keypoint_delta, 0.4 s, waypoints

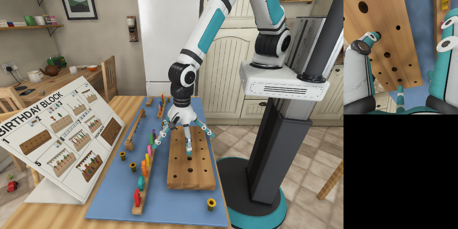R 31 403 501, 0 100 0, -25 0 97, 150, tips 0 -82 147, 112 -37 129, 48 66 147, -50 68 146, -112 -37 129. Base. Camera 473, -1 51 86, 100 2 0

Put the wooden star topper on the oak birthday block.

R498488492506501513495501488t500506500i500500500m496495500r506494501l500500500 B500500500
